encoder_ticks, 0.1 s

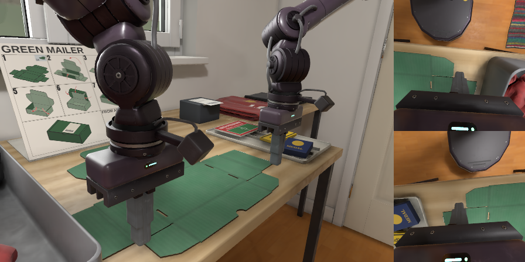R joints 68 49 -110 111 -59 -26 148, 330 -191 38, 0 -1 -100, 1 100 -1, 0. L joints 69 47 -111 111 -59 -26 150, 331 179 39, 0 0 -100, 0 100 0, 0. Torso joints 789. Base. Camera 78 354 276, 64 -70 -30, -73 -68 4
2824,2606,791,3315,1372,1747,3735,0,2832,2580,782,3310,1373,1752,3753,0,789,0,0,2048

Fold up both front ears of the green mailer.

2796,2589,784,3278,1406,1737,3709,0,2806,2565,775,3271,1406,1746,3719,0,789,0,0,2048
